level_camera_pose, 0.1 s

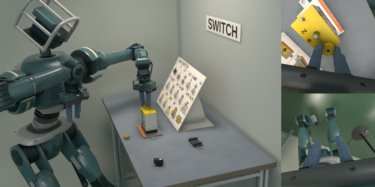R -309 563 1289, -14 99 9, -57 -1 -82, 33. L -19 653 1603, 0 100 0, -80 0 60, 24. Base. Camera 1586, -2 35 94, 100 7 0
R423641572486599509443499418033 L495663651500600500420500560024 B500500500

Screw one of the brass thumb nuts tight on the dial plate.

L495663651500600500456500590018
